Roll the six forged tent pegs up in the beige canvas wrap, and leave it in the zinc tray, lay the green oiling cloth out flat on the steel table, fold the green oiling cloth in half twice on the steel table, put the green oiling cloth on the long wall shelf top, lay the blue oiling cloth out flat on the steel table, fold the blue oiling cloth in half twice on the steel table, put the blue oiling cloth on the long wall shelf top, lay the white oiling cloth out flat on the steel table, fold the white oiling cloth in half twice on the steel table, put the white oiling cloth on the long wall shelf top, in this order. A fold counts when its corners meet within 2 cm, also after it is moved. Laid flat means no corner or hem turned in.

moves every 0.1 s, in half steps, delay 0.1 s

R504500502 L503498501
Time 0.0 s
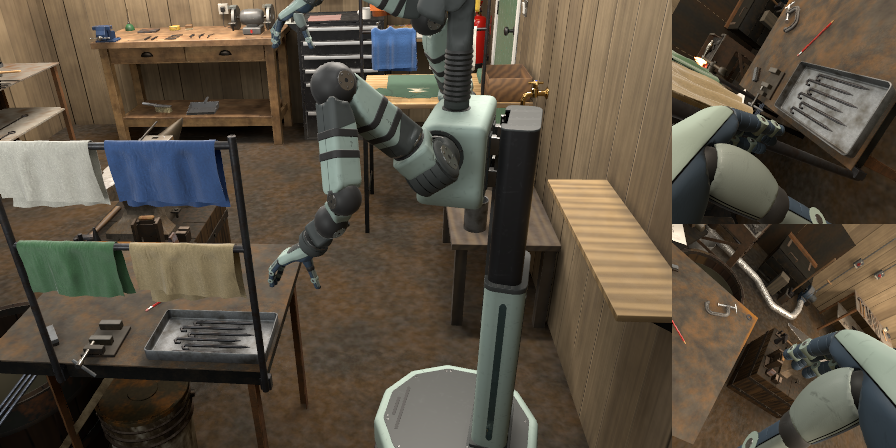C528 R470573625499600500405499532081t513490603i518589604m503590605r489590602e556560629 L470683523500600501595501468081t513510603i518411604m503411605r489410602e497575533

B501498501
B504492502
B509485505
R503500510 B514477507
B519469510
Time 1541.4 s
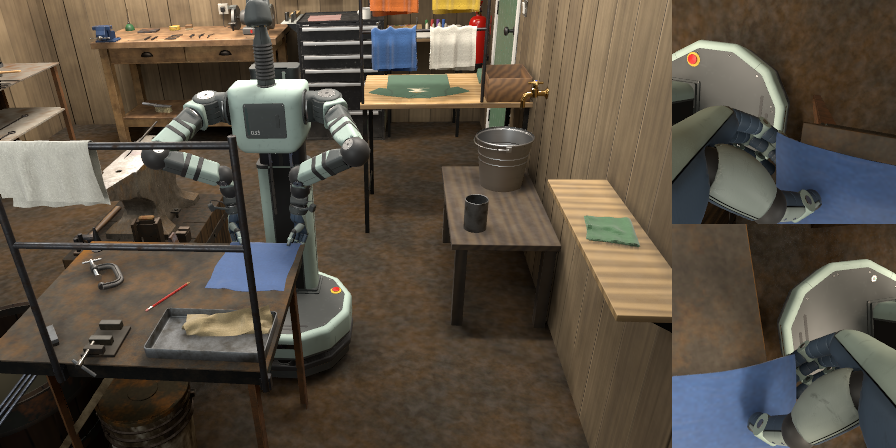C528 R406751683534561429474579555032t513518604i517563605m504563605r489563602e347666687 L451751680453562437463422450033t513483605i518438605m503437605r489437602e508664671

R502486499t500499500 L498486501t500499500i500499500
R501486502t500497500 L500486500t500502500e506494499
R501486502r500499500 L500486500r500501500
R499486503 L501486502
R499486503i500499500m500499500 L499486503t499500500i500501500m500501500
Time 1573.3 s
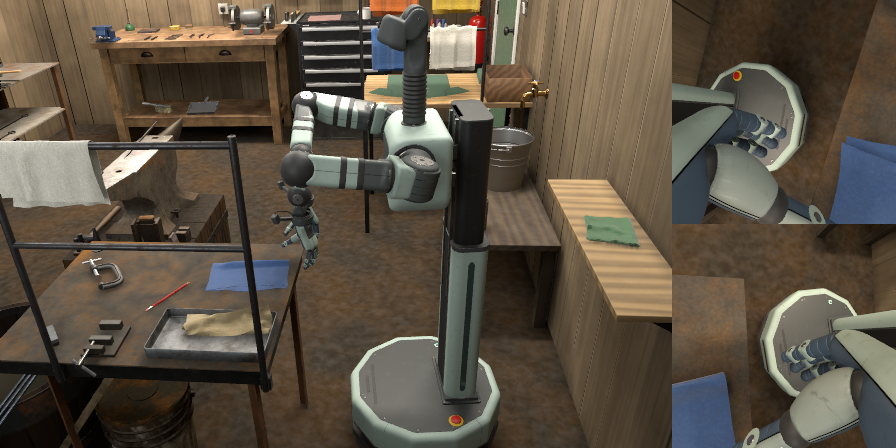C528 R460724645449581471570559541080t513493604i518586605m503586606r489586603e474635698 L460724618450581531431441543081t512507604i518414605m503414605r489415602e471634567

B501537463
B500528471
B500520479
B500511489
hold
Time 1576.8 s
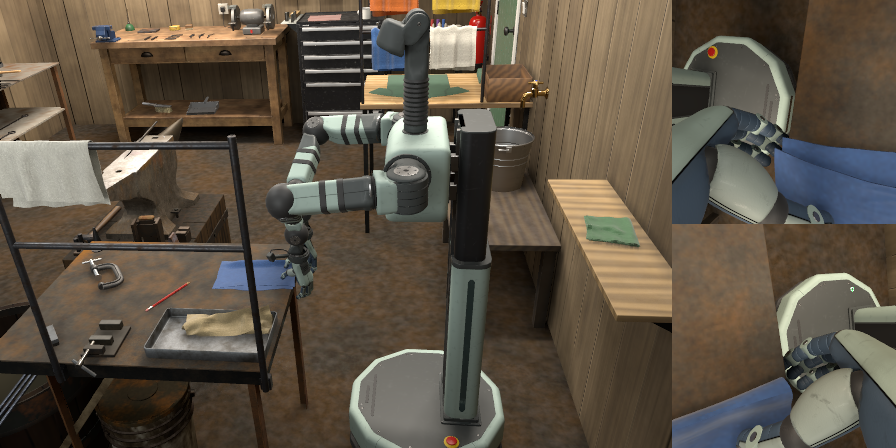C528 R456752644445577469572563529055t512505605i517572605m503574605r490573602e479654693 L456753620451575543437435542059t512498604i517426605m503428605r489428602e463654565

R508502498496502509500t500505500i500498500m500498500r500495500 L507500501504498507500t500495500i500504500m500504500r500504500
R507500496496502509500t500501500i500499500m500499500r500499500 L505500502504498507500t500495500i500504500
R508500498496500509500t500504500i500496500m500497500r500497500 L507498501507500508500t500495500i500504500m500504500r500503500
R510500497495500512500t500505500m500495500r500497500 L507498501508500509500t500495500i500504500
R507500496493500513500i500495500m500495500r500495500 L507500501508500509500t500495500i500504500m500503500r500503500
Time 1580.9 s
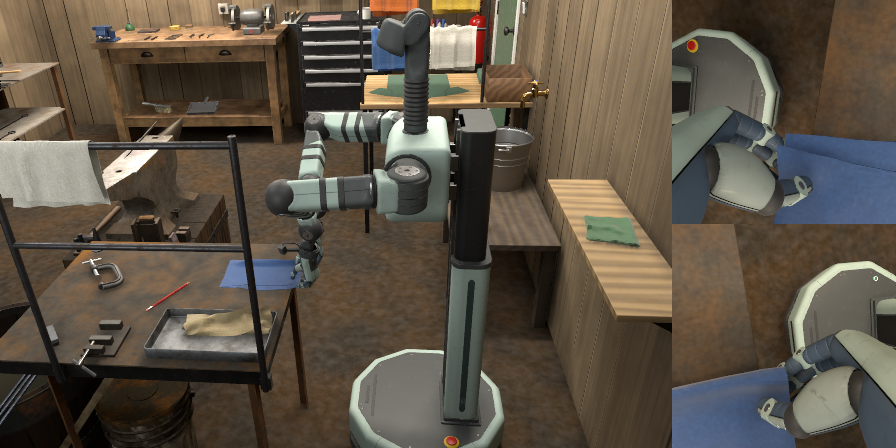C528 R460746642434568469562573528010t513529604i517550605m504552605r490549602e480652695 L459746619441568544446427541009t513472605i517450605m503450605r489451602e463651565

R504500500503500498500t500505500i500495500m500494500r500494500 L503500498499500498500t500495500i500506500m500506500r500506500
Rt500506500i500495500m500495500r500494500 L503500498499500498500t500496500i500506499m500506500r500506500
R503500501i500495500m500495500r500494500 Lt500495500i500507499m500506500r500506500
Rt500507499i500494499m500494499r500495499 Lt500493499i500507498m500506499r500505500
Rt500509499i500493498m500494499 Lt500489497m500504498
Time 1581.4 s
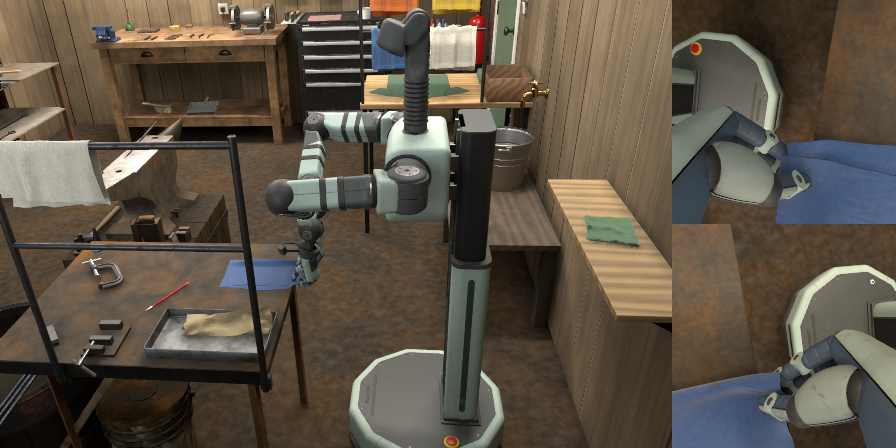C528 R461747642435569470563572530001t513532606i518546606m503545606r490541603e480652694 L459747618442569543445428542000t513469605i518456606m503457606r489459603e463651565

Rt500506498 Lt502477491i499513495m501507496
Rt501518494i499490496m500495497 Lt504467484i498519491m501510494
Rt503530488i498482493m501490495 Lt504467484i496518491
Rt504537483i498479490m501489494
hold
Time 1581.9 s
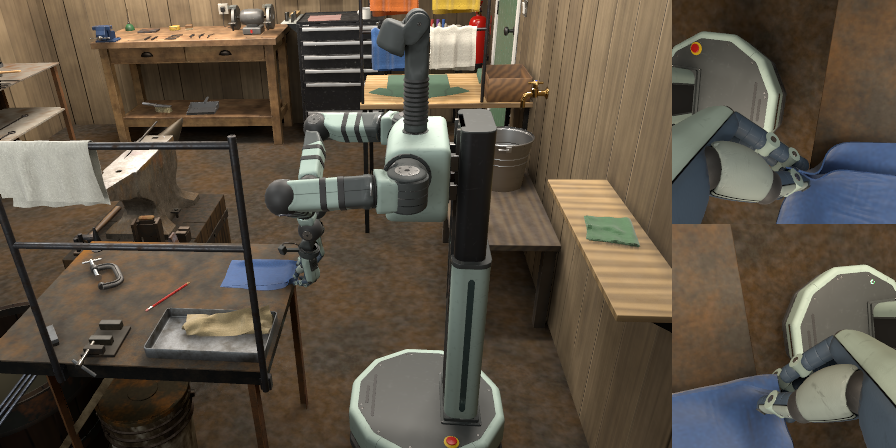C528 R461747642434569470563572529000t512532606i518545606m503543607r490538602e480652695 L460747619442569543445428542000t512468605i518458605m507459606r489462603e463651565

Li497518491
Ri498479490
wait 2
R502496499 L502496499
R502492499499500498500 L502492499
R504486500 L503486498499500498500
R504480500 L504480500501500497500
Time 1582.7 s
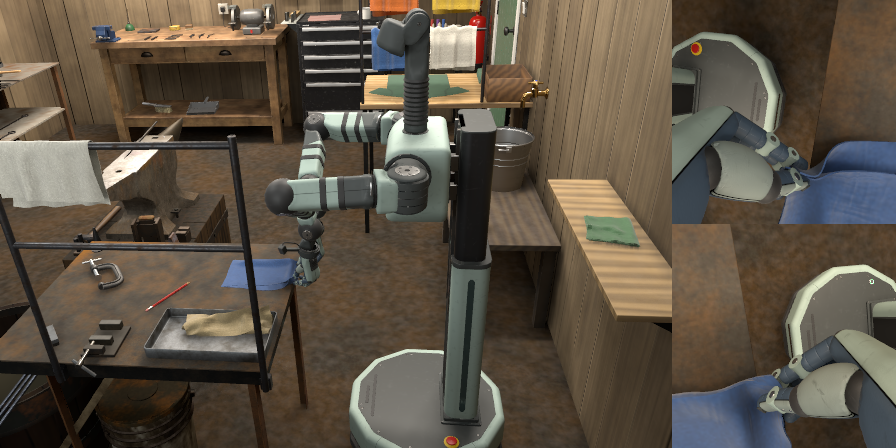C528 R461746642435570469563572529000t513533606i519545606m504544607r490538602e480651695 L459746618442569543445428542000t512468605i519458605m507459606r489462603e463650565

R504474500499500498500 L504474500e500490488
R502470499 L504470500502500499500
R502470499499500498500 L502470499501500497500
R503470501499500498500 L502470499501500497500
R503468501498502497500 L502468499501498497500
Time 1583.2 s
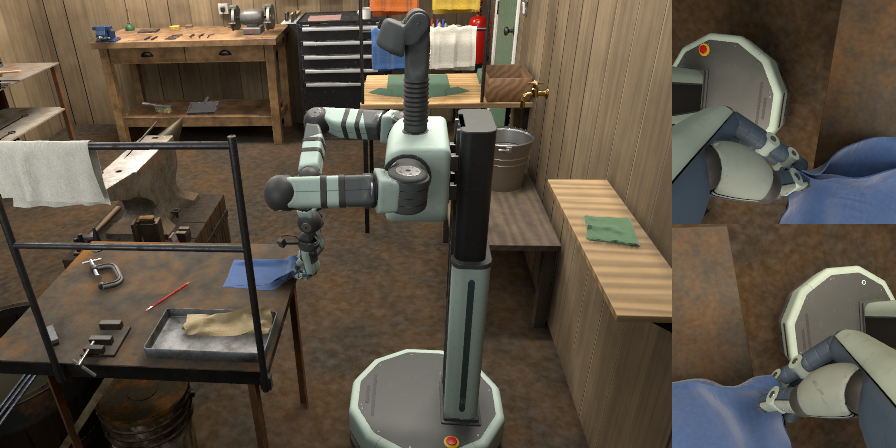C528 R461739642436570469564571528000t513533606i519545606m504544607r490538602e480646697 L460739618444570544443429541000t512468605i519458605m507459606r489462603e463645562

R500466500 L502466499501498497500
R500464500498502497500 L500464500502498496500
R497462499498502497500 L498462501502496496500
R496462500496504498500 L496462500502496496500
R496466500496504498500 L496466500501496497500
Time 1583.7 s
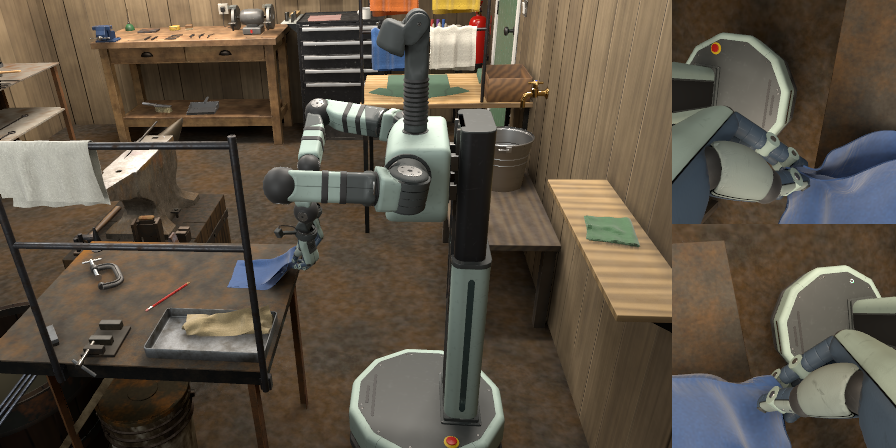C528 R461730642438571468567570526000t513533606i519545606m504544607r490538602e482639699 L460730619445571544440430539000t512468605i519458605m507459606r489462603e464638559

R496470500498504497500 L494470501501496497500
R494476501498504497500e504494502 L494476501502496495500
R489484501498504497500e503500505 L491484500502496495500
R487490501497506495500 L487490501502496495500
R482492501497506495500 L482492501502494495500
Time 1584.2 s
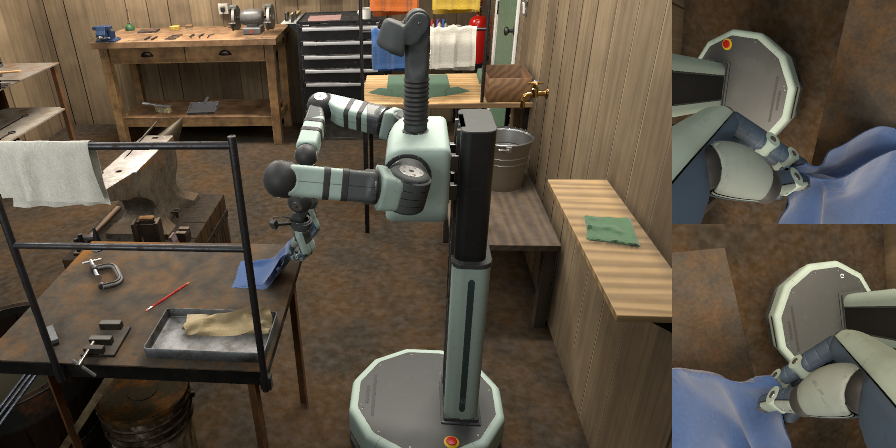C528 R459724642439573469570568522000t513533606i519545606m504544607r490538602e483637701 L458724619447573543436432536000t512468605i519458605m507459606r489462603e465635558

R478494501497506495500 L479492503503494494500
R478496501499504494500 L479496503502494495500
R480496502499504494500 L479498500500496496500
R487498501 L486498499501498497500
R491498500 L493498499501498497500
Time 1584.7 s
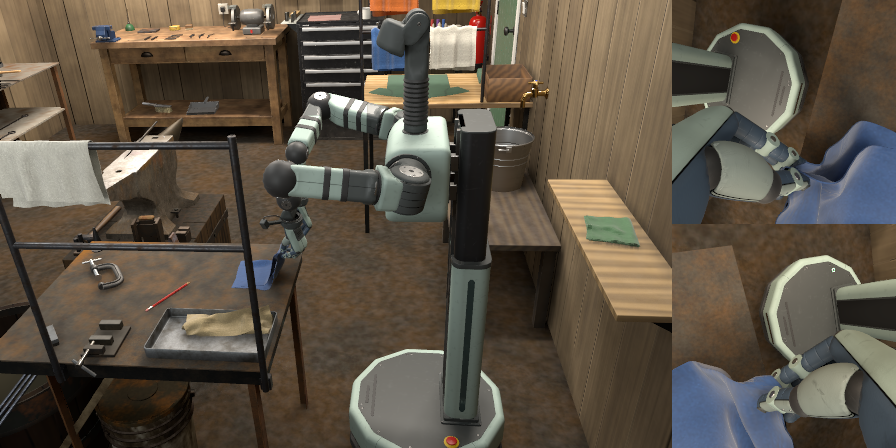C528 R453723643441575470575564517000t513533606i519545606m504544607r490538602e483636700 L452723619448575541431435532000t512468605i519459605m507459606r489462603e465635557

hold
hold
hold
hold
L500498500
hold
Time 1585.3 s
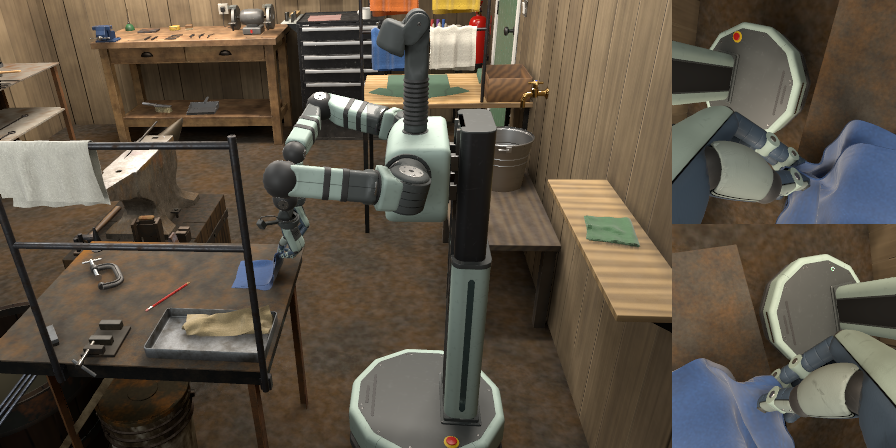C528 R452723643442576470575564516000t513533606i519545606m504544607r490538602e483636700 L451723619449576541430436531000t512468605i519459605m507459606r489462603e465635557

R500500500500502500500
R498500501 L499500498
R494500501499500498500 L493500499
R488500500501500497500 L487502501499498498500
R482504501501502497500 L483504503500498496500
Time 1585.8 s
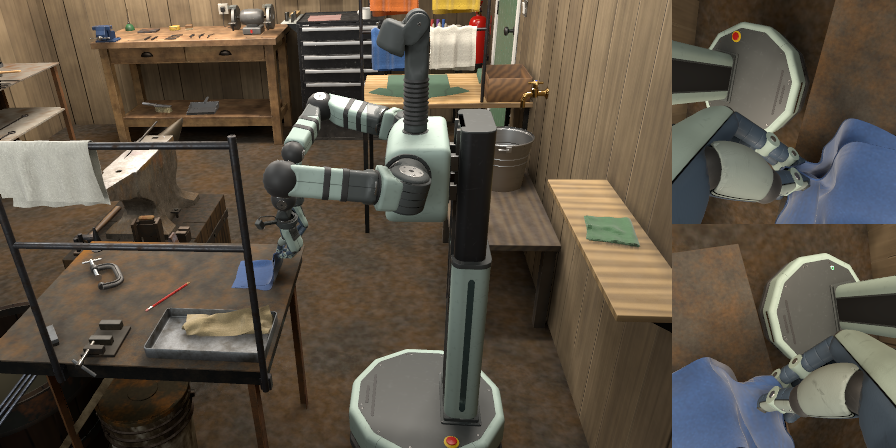C528 R451723643442576471576564516000t513533606i519545606m504544607r490538602e483636700 L449723619449576541430436531000t512468605i519459605m507459606r489462603e465635557

R479506503500502496500 L478504501
R476506502 L478506501500500496500
R476506502501502497500 L478508501498498497500
R478510501500502496500 L478510501498498497500
R478512501 L476512502500498496500
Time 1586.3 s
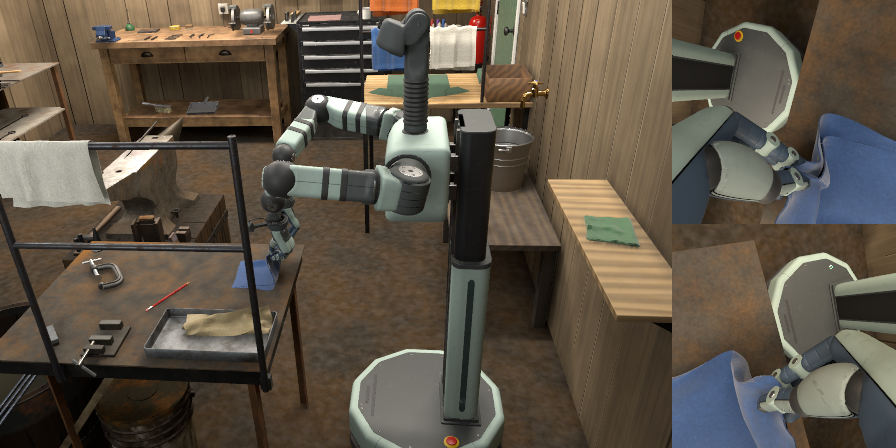C528 R444725644445578472578560514000t513533606i519545606m504544607r490538602e481638696 L442725620452578539426440531000t512468605i519459605m507459606r489462603e464637561

R477516504501502497500 L477514504500498496500
R479518503500502496500 L479516503
R478518501500502496500 L479518500499498498500
R479520503501502497500 L479520500500498496500
R479522503501502497500 L478522501500498496500
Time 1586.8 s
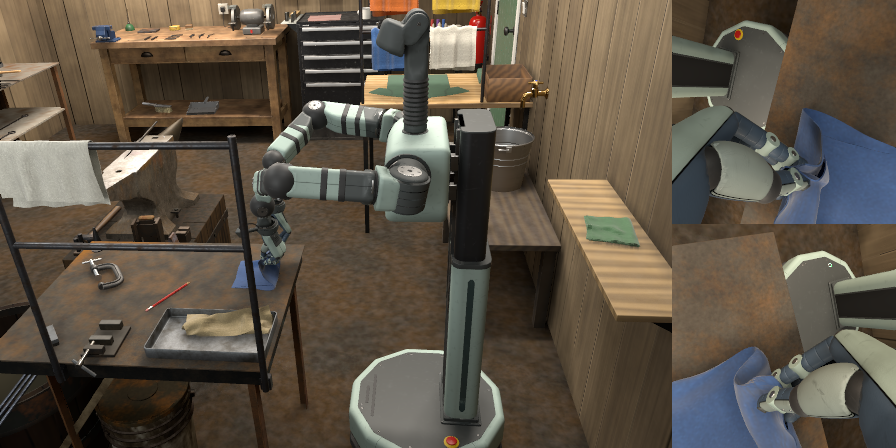C528 R437730645447580472581558513000t513533606i519545606m504544607r490538602e479641691 L436730621454580538424443530000t512468605i519459605m507459606r489462603e464641565

R480524502500502496500 L480524502500498496500
R482524501 L482524501
R485522502501502497500 L485522502499498498500
R488516502 L488516500499498498500
R494512501 L493512499
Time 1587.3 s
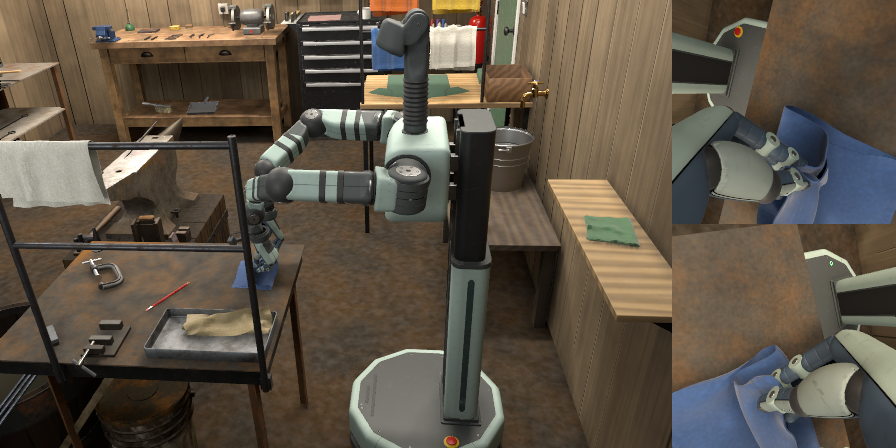C528 R432737645450582473583555512000t513533606i519545606m504544607r490538602e477646685 L431737621456582536422445529000t512468605i519459605m507459606r489462603e463645571

R498506501500500500500 L497506499
hold
hold
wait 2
R500500500 L500500500
R497500499499500498500 L497502499499500498500
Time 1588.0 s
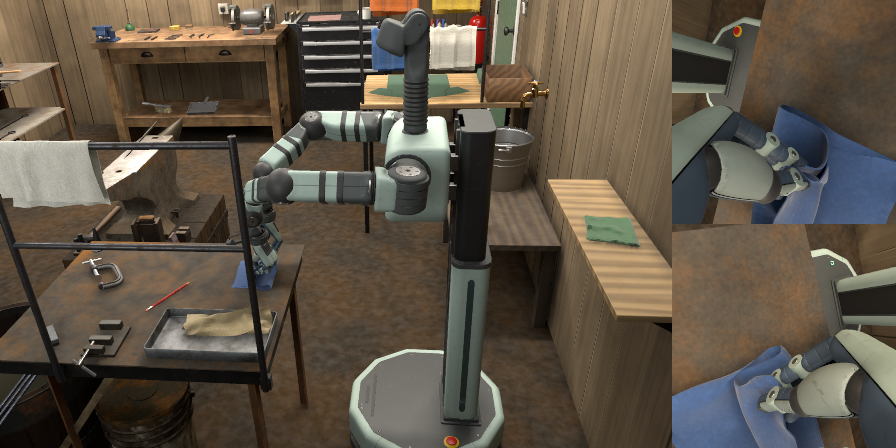C528 R431738645450582473583555512000t513533606i519545606m504544607r490538602e477647685 L430738622456582536422445529000t512468605i519459605m507459606r489462603e464646571

R494504501501500497500 L496504500
R489506501502502496500 L491506500500498496500
R485508502502502495500 L487508501500498496500
R483510503 L484510500498498497500
R483510503501502497500 L484510500497498495500
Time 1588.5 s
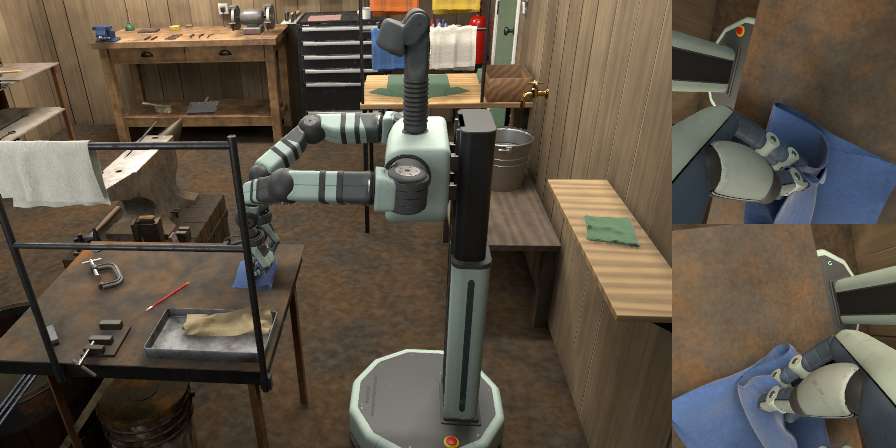C528 R428740646452584474585552511000t513533606i519545606m504544607r490538602e476649678 L427740622458584536420448529000t512468605i519459605m507459606r489462603e464649577

R483510503502502495500 L485508502
R485508502 L487508501498498497500
R488506500501502497500 L490508499
R494504501 L493504499499500498500
R498502501 L498500501499500498500
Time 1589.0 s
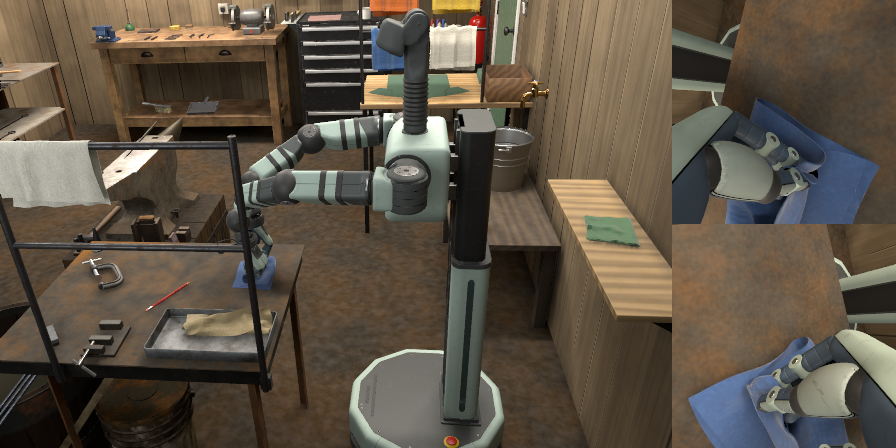C528 R424742646455586475587549510000t513533606i519545606m504544607r490538602e476653670 L423742622461586533417451528000t512468605i519459605m507459606r489462603e466652584

R500500500
hold
hold
hold
hold
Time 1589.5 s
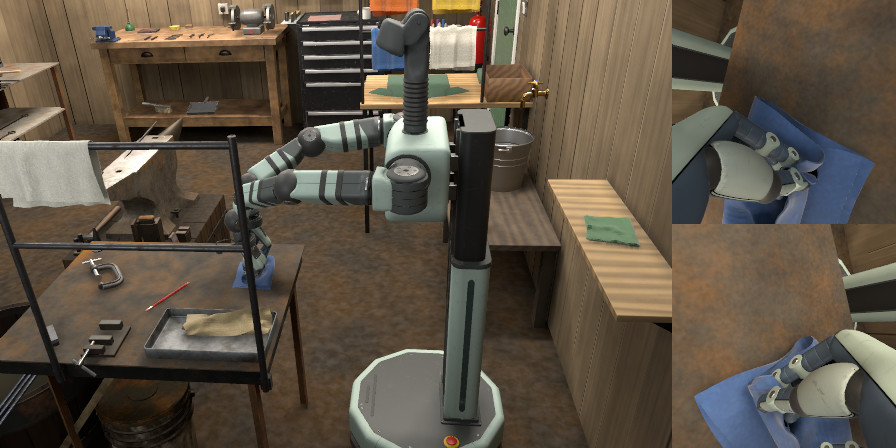C528 R423743646455586475587548510000t513533606i519545606m504544607r490538602e476654668 L422743622462586533417452529000t512468605i519459605m507459606r489462603e466653586

R505498502
R508498502
hold
hold
hold
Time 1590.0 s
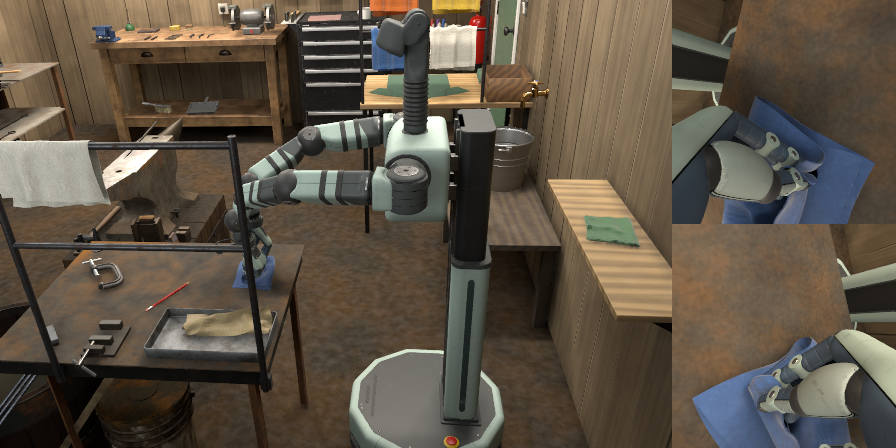C528 R423743646455586475587548510000t513533606i519545606m504544607r490538602e476654669 L422743623461586533417452529000t512468605i519459605m507459606r489462603e466653586

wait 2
R503498501t503532485i497481491m500489494r500501501 Lt504470485i497515492m498509495r500499500
R500498500t501519492i498490495m499495496r500505501 L502498499t502482492i498507496m497503497r500495500
R500496500t500507497i499496498m498498498r500505500 L499496498t501493498i499500499m497499499r500494500
R500496500t499498498i499502499m498503498r500507499 L499496498t501502499i499494500m498494500r500494499
R500496500t500495498i500506499m499507499r500507500 L500496500t502505499i500492500m499491500r500492500
Rt500495498i500506499m499508499r500507500 Lt502505499i499492499m499491499r500493500e501498506
